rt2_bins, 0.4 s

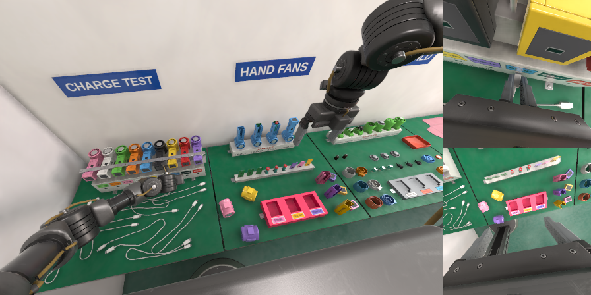R 409 -360 480, 0 0 -100, 0 -100 0, 110. L 609 157 53, 57 1 -82, 0 -100 -1, 13. Base. Camera 121 -14 838, 65 -12 -75, -18 -98 0

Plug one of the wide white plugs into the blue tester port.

0 128 128 128 128 128 128 0 131 128 128 128 128 128 254 128 128 128
